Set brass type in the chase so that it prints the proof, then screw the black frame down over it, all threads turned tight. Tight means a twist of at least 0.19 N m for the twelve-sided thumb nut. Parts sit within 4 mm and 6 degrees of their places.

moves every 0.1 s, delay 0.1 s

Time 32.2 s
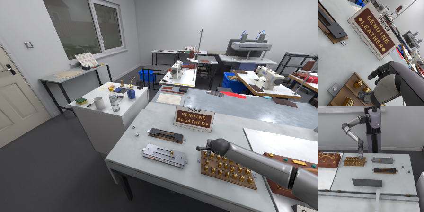C535 R579649344500600500532500595020t512517605i513562605m505537562r491534555e604581258

R585500488500499500500
R581502489
R564510491500499499500
R544517493500499499500
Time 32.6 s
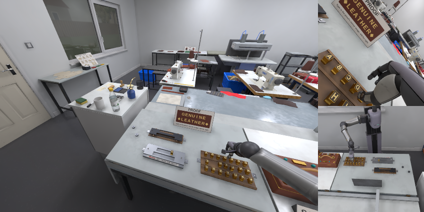C535 R605650341499600500531500595020t512517605i513562605m505537562r491534555e608582248

R524516496
R510510498
hold
hold
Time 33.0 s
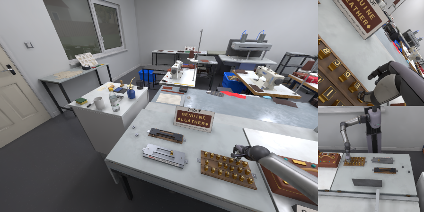C535 R611654340500600500530500595020t512517605i513562605m505537562r491534555e608583248

hold
R499499500
R498505501t500506500i499495500
R495516501
R493521501t500506500i500495500
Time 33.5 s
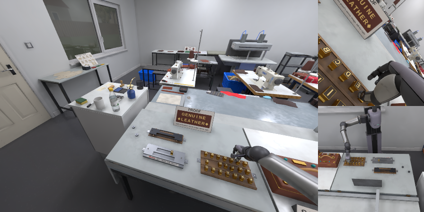C535 R611656340500600500530500595014t513521605i512559605m506537562r491534555e608583249

R494519501t500505500i500494500
R497512500t500505500i500494500e498504504
Rt500505500i500494500e499505501
Rt500506500i501494500
